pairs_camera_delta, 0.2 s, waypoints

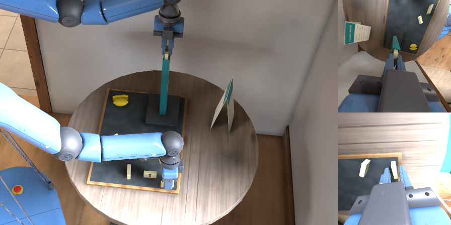R -5 235 1781, -5 63 78, 6 78 -62, 28. L -7 -209 1750, -6 69 72, -100 -8 0, 11. Base. Camera 1577, 5 -63 -78

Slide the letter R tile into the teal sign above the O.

R: position x=+0 y=+1 z=+2 rotation rx=-0.2 ry=+0.1 rz=-0.1 grip=-28 | L: position x=+0 y=+2 z=+3 rotation rx=+0.0 ry=-0.1 rz=+0.0 grip=+17 | base forward=+0 left=+0 turn_left=+0.0
